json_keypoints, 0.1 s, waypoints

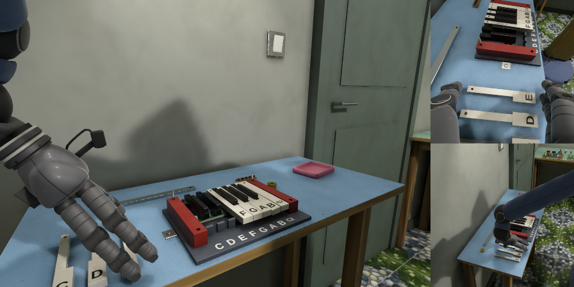R 641 -613 833, -58 -9 -81, -21 98 4, 152, tips 0 -93 176, 15 90 178, -15 90 178. Base. Camera 608 -241 1047, -33 -92 -20, -94 34 -1
{"arm": {"points": [710.7, -601.9, 930.5, 659.4, -697.2, 830.0, 623.4, -528.8, 836.4], "thumb": [0.0, -92.7, 176.2], "index": [15.2, 90.3, 178.4], "middle": [-15.2, 90.5, 178.4]}, "base": [0.0, 0.0, 0.000]}

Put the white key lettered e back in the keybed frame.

{"arm": {"points": [710.6, -601.9, 919.7, 657.4, -689.2, 819.9, 624.7, -537.6, 825.3], "thumb": [0.0, -78.6, 176.7], "index": [15.2, 76.8, 178.1], "middle": [-15.2, 77.1, 178.1]}}
